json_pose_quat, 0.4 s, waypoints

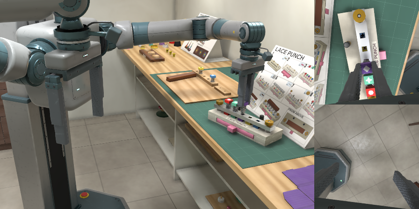R 400 -451 1072, 0 0 -100, 0 -100 0, 128. L 681 185 917, 0 0 -100, -55 -84 0, 23. Base. Camera 774 -987 1382, -32 86 -39, 94 35 0
{"right": {"position": [0.400, -0.451, 1.072], "rotation": [0.001, -1.000, 0.000, 0.001], "gripper": 0.128}, "left": {"position": [0.681, 0.185, 0.917], "rotation": [0.000, 0.958, -0.286, -0.003], "gripper": 0.023}, "base": [0.000, 0.000, 0.000]}

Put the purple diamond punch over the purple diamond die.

{"left": {"position": [0.681, 0.185, 0.901], "gripper": 0.000}}
